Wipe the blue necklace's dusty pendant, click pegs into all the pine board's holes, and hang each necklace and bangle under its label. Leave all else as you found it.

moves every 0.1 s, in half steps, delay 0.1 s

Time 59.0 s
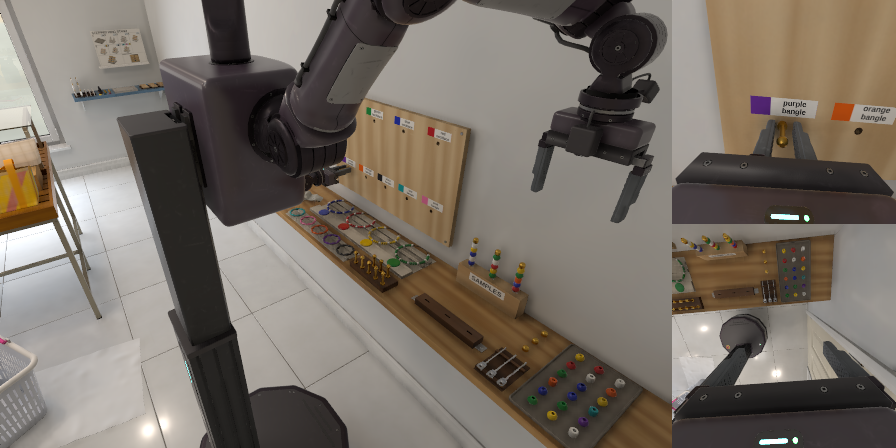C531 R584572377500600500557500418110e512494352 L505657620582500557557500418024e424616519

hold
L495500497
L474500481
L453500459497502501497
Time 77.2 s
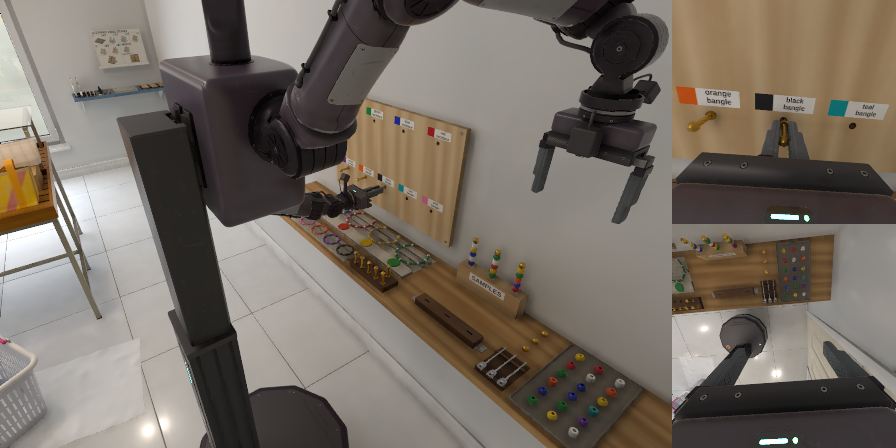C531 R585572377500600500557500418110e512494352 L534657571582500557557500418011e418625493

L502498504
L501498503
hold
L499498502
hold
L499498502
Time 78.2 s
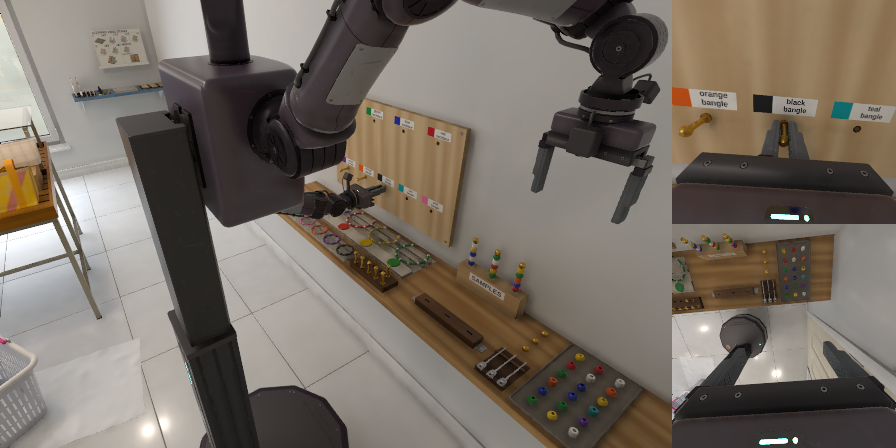C531 R584572377500600500557500418110e512494352 L536657573582500557557500418011e421624494

L522498518
L522498518
L522498518
L520498517
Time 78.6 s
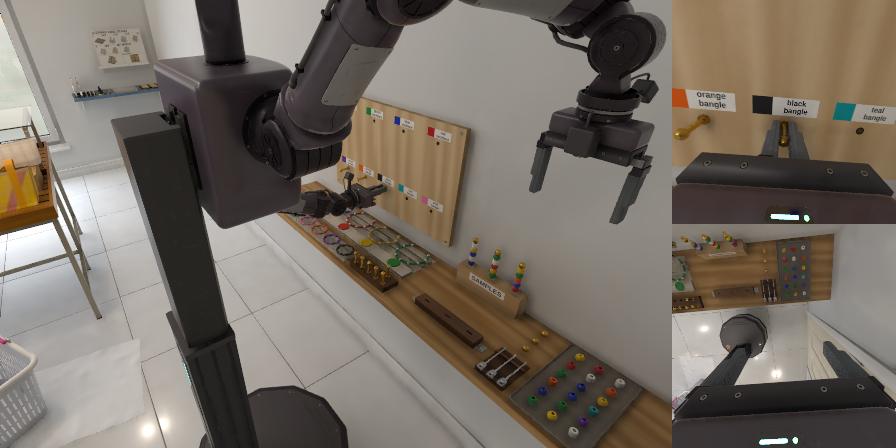C531 R583571376500600500557500418110e513494352 L537657573582500557557500418011e423624496

L509498508
L496498500
L495498497
hold
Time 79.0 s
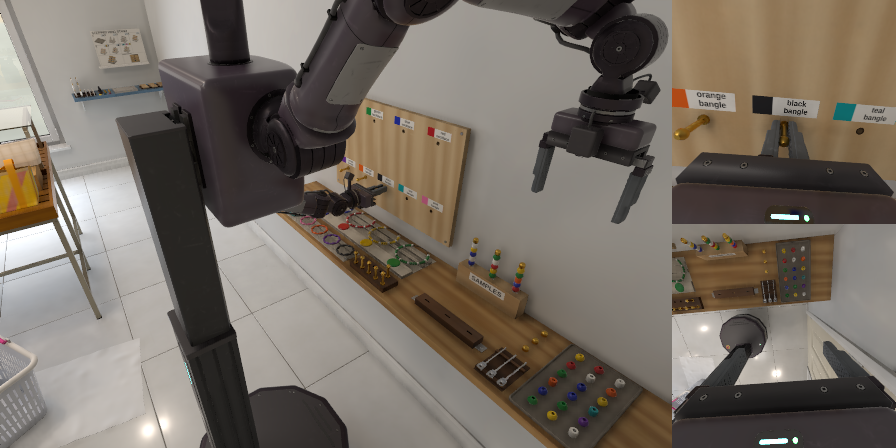C531 R585572378500600500557500418110e513494352 L537657573582500557557500418011e422624495

hold
hold
L497498498500500500513
hold
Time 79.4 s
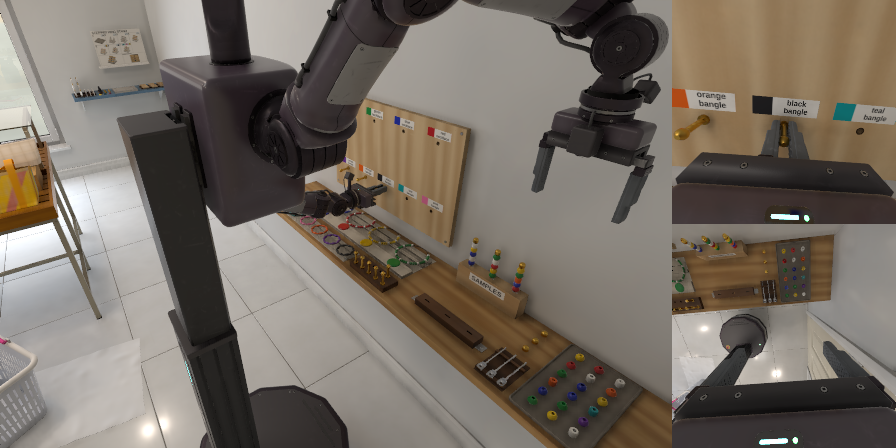C531 R584572377500600500557500418110e512494352 L537657573582500557557500418011e422624495

L497498498
hold
hold
hold
L492500497
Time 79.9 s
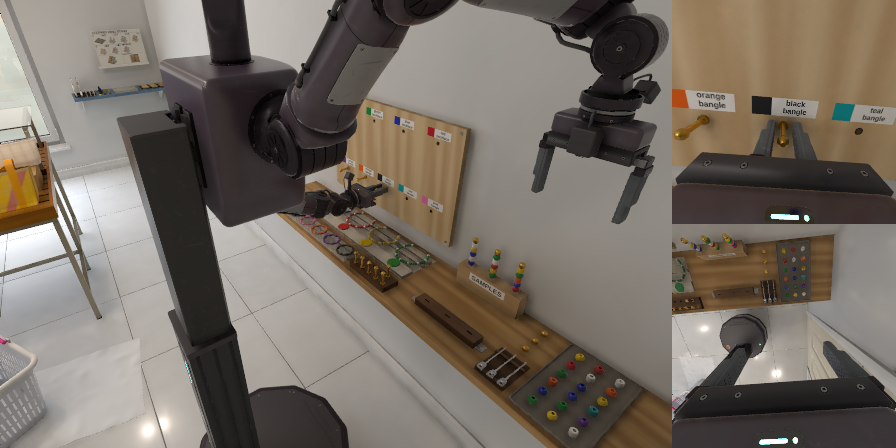C531 R584572377500600500557500418110e512494352 L537657573582500557557500418024e422624495

L473500483
L452500463496502502497
L445508433483510508500
L454518408469516516500
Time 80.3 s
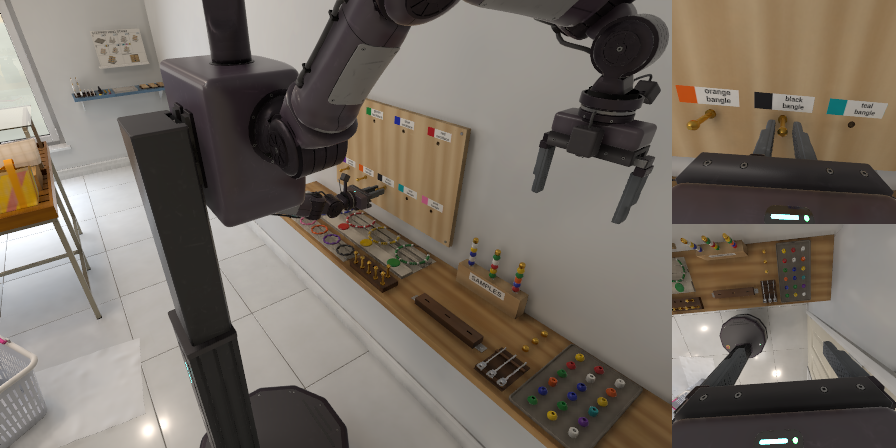C531 R585572377500600500557500418110e512494352 L532658569583502556556500417024e415625491

L479526400460520527500
L503528403457522535500
L514530405457520539500
L516530406460518541500
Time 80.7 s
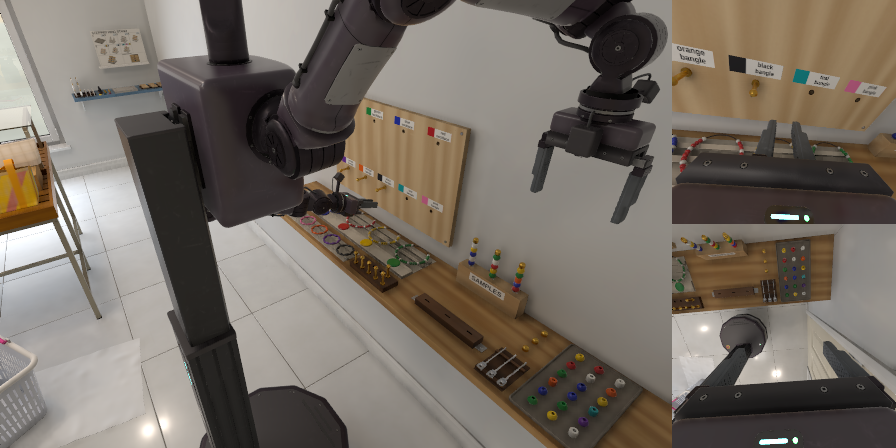C531 R584572377500600500557500418110e512494352 L527663547586532540546485412021e402623485

L513528407465518544500
L507526408469516547500
L506524407472512549500
L505522409478508550500
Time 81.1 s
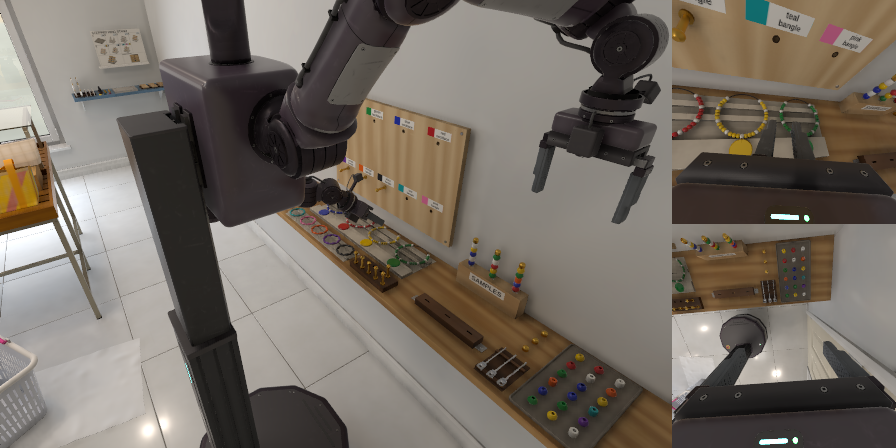C531 R585572377500600500557500418110e513494352 L530669526573567516541476412021e407624485

L505522412482504552500
L504520418486502553500
L503514427490498550500
L501512434497494547500
